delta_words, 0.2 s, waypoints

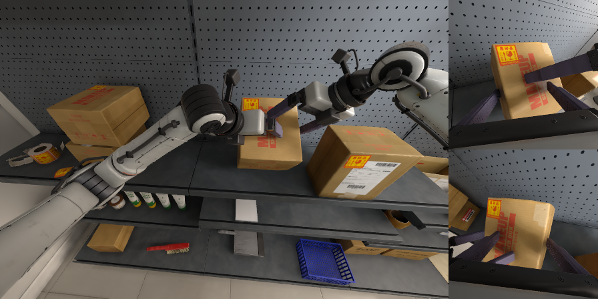R 177 257 399, -41 77 49, 91 39 16, 128. L 99 269 380, 51 61 60, 86 -32 -40, 128. Base. Head 5 41. Camera 1371, 0 66 75, 100 0 0

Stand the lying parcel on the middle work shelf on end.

R left 9 down 4 near 8 tipaway 9 ccw 1 tipleft 1 L right 7 down 8 near 4 tipaway 9 cw 1 tipright 1 B500500500 E500500
